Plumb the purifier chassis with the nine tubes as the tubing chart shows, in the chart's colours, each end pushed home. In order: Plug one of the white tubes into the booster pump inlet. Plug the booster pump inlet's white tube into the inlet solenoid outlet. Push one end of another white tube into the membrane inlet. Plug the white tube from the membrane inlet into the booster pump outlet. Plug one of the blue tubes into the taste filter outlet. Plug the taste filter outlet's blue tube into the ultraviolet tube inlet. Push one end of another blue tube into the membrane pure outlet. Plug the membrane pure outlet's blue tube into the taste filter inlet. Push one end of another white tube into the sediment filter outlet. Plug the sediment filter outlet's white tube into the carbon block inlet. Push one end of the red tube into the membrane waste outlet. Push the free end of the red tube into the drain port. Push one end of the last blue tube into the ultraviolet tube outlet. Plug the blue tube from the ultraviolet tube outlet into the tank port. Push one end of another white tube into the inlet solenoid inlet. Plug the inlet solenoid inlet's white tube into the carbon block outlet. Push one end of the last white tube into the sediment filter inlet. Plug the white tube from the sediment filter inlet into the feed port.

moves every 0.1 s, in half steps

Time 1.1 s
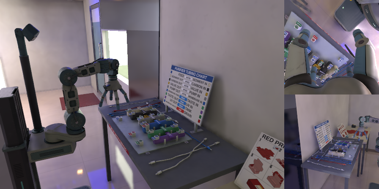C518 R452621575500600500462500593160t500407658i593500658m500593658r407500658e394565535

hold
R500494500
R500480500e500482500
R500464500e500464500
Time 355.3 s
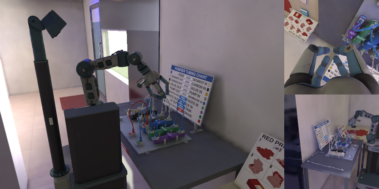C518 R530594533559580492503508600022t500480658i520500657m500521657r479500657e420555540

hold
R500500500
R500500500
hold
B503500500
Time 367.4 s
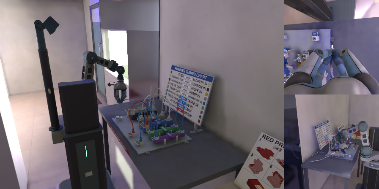C518 R451650657496594466536533587003t500492659i511500660m500514657r487500658e398556655

B452500500
B460500500
B471500500
B483500500
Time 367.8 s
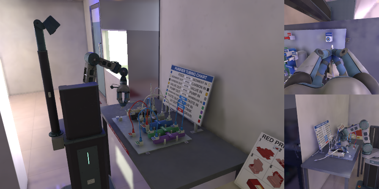C518 R459650641496594466536533587003t500492659i511500660m500514657r487500658e405556638

hold
hold
R504492501497500490500 B500500500
R511484500496500479500
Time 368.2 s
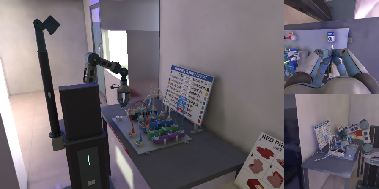C518 R460649640498594465537533587003t500492659i511500660m500514657r487500658e405556637

R522474498494498461500
R537466500495498444500
R550462499500504431500
R559464492508512426500
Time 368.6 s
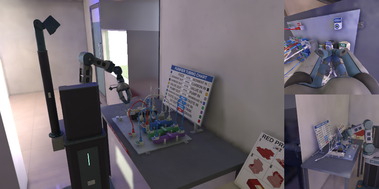C518 R468642639533587463547519586003t500492659i511500660m500514657r487500658e394555634

R567470484520522428500
R571478475530530437500
R568488459537540450500
R562498443540546464500
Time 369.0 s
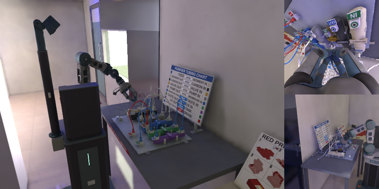C518 R484637634561572467565478572003t500492659i511500660m500514657r487500658e391555631

R550516430539550477500
R536534426537552489500
R521548442527546496500
R510552463520534499500
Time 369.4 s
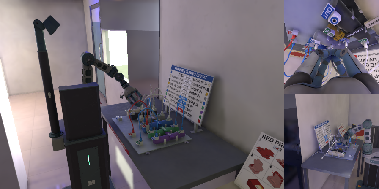C518 R492644620556574464582456536003t500492659i511500660m500514657r487500658e400555631

R503542482511520500500
R499528491504510501500
R499514497502504501500
hold
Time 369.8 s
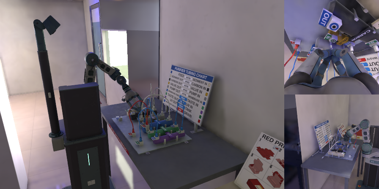C518 R492651617552576462585455525003t500492659i511500660m500514657r487500658e406556633

hold
hold
R499502502
R502506505
R503508508
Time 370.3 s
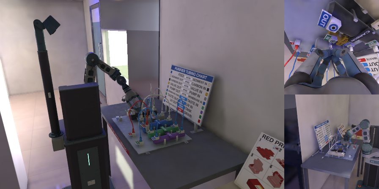C518 R492651618552577462585455525003t500492659i511500660m500514657r487500658e406556633

R503508508
R502508505
R500508504
R501510503
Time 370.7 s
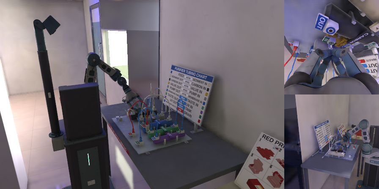C518 R493653619552577462585455525003t500492659i511500660m500514657r487500658e408556634

R500512500
R500512500
R500510500
R500510500
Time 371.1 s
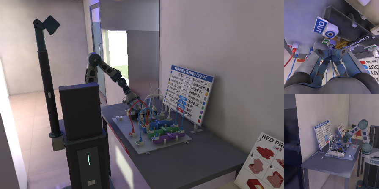C518 R493656619552577462585455525003t500492659i511500660m500514657r487500658e410557635

R498512499
R498514499
R500516500
hold
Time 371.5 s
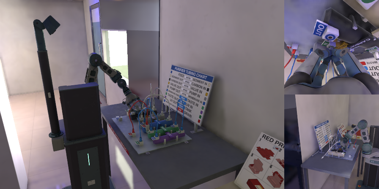C518 R493657619552576462585454525003t500492659i511500660m500514657r487500658e411557635

R500498500
hold
hold
R500500500
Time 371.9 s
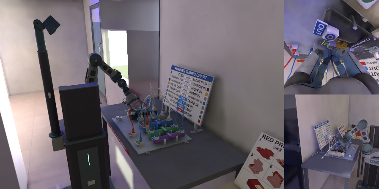C518 R493657619552576462585454525003t500492659i511500660m500514657r487500658e411557635

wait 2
R500502500
R498508499
R499514497
R499518497
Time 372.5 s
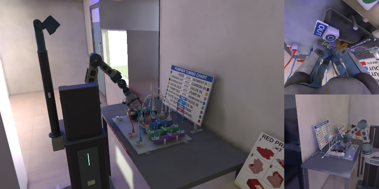C518 R493658619553576462585454525003t500492659i511500660m500514657r487500658e411557635

R500522500
R500524500
R500522500
R500518500
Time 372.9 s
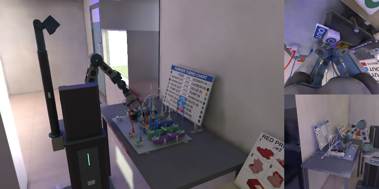C518 R492659619553576462585453526003t500492659i511500660m500514657r486500658e413558636

hold
hold
hold
hold
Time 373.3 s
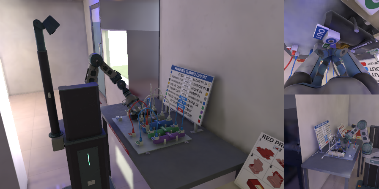C518 R492659619553575462585453526003t500492659i511500660m500514657r486500658e413558636

R502500501501500503500t500508496i489500494m500493497r508500496
R502496501t500500497i496500495m500498498r503500497
R502498501501500503500t500490499i506500497m500504500r496500499
R500496500t500488499i509500498m500506501r493500500
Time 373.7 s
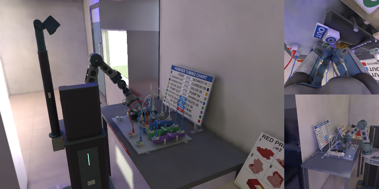C518 R492659619552576462585454525007t500489658i512500658m500515657r485500657e412558636

R494488504t500490499m500506501r493500500
R485476509i506500500m500506501r494500501
R471452519m500502500r498500500
R459430527504500501500
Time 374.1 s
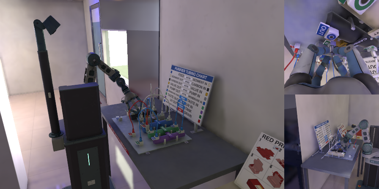C518 R489653621552576462585454525023t500480657i520500657m500521658r479500658e405556634

R444420523514506502500
R428422512523514501500
R413440502532520502500
R404460502537522504500
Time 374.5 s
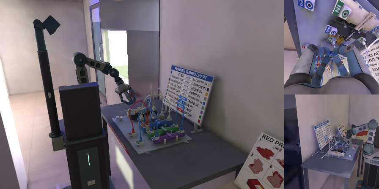C518 R474637624549582471587452511023t500479657i521500657m500521657r479500657e382555626

R412476527541524506500
R427484559542528508500
R454492583543530511500
R482494594544532513500
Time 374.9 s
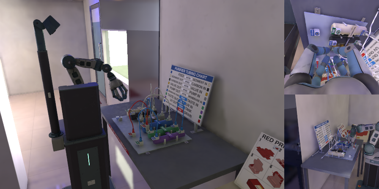C518 R459634636541590489588457479022t500479657i521500657m500521657r479500657e367558620

R513494596545532518500
R538494593544532520500
R561494583544532520500
R574496573541532521500
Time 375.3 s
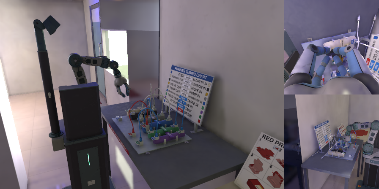C518 R465632656529595509583479448022t500479657i521500657m500521657r479500657e380555625

R583498566540532523500
R589500564538532524500
R594506561535528525500
R597514559532526523500
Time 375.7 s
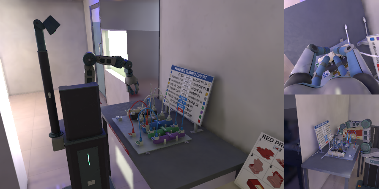C518 R483632670517595528569509429022t500479657i521500657m500521657r479500657e407555629

R593526557528524522500
R583538555522520520500
R564548545516512513500
R544550535510506506500
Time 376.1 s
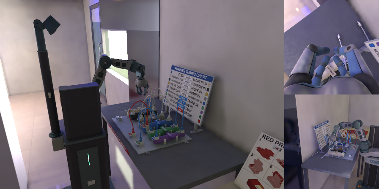C518 R500640682508592539556528422022t500479657i521500657m500521657r479500657e433561631

R523540522507504503500
R510528513
R505514504
R499504502501500498500
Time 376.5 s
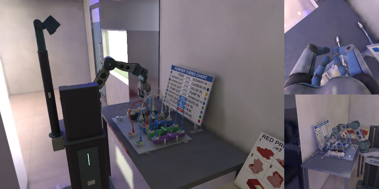C518 R503646685507591542554532422022t500479657i521500657m500521657r479500657e438564632

hold
R500500500
hold
R504506501
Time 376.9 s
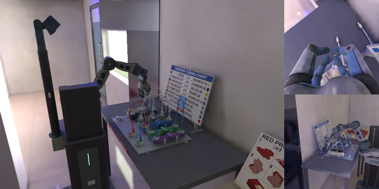C518 R503646685508590542555531422022t500479657i521500657m500521657r479500657e438564632

R509514504
R516524509498502499500
R523534512496504500500
R526542517494506500500
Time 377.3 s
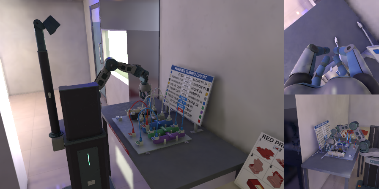C518 R506651687508591540553530421022t500479657i521500657m500521657r479500657e441567634

R529546518494508500500
R528546522494508500500
R528546522492508499500
R524546527494506500500
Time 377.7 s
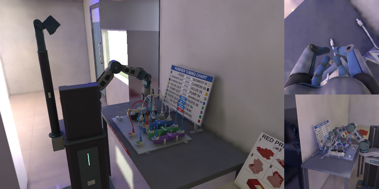C518 R513661691510593535549526417022t500479657i521500657m500521657r479500657e448573639

R518544531496504499500
R512542529
R505540526
R500534515
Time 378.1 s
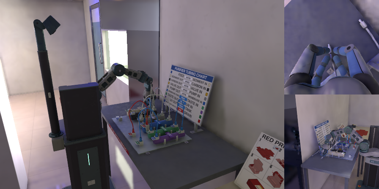C518 R516670697510594533547524415022t500479657i521500657m500521657r479500657e452579644

R499528508
R499520502
R500512500
R501506498
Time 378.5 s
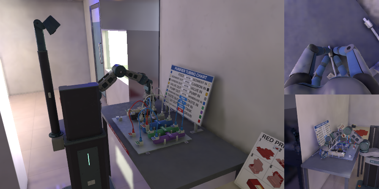C518 R516675698511594533547524415022t500479657i521500657m500521657r479500657e453581645

hold
R500500500
hold
Rt500504500i495500500m500495500r505500500
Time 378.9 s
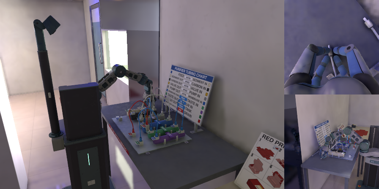C518 R516675698511594533547524415022t500479657i521500657m500521657r479500657e453581645

hold
R500502500i495500500m500495500
Rt500504500i495500500m500495500r505500500
Rt500499500i499500499m500499499r501500499
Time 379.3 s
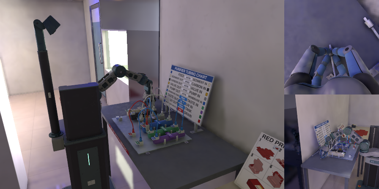C518 R516676698511594533547524415014t500483657i515500657m500516658r483500658e454581645

Rt500505498i492500496m500491496r509500496
Rt500505498i492500496m500491496r509500496
hold
R500502500
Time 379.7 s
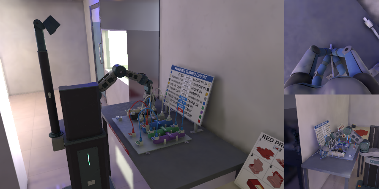C518 R516676698511594533547525415010t500485657i513500657m500514657r485500657e454581645

R500504500t500504498
R500504500
hold
hold
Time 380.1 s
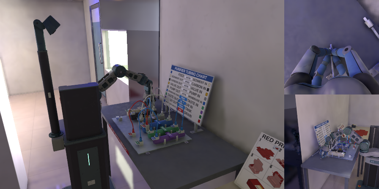C518 R516676698511594533548525416010t500485657i513500657m500514657r485500657e454582645

hold
R500488500
R498468499
R496436499497502497500
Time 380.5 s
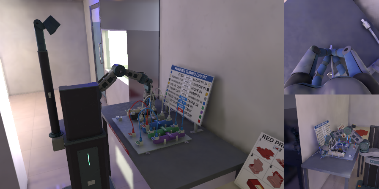C518 R516671698511594533547524415009t500487656i512500656m500514657r485500657e453580645

R493408495494504493500
R485392490485508483500
R479390483478512474500
R468396472471514465500
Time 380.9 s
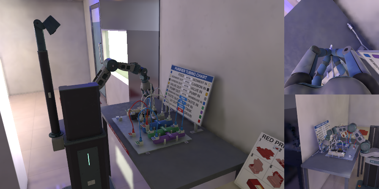C518 R513649694527594521544508410008t500487656i512500656m500514657r485500657e438569645

R461406456466516462500
R454424438462510461500
R447444427457500461500
R447462418451484467500
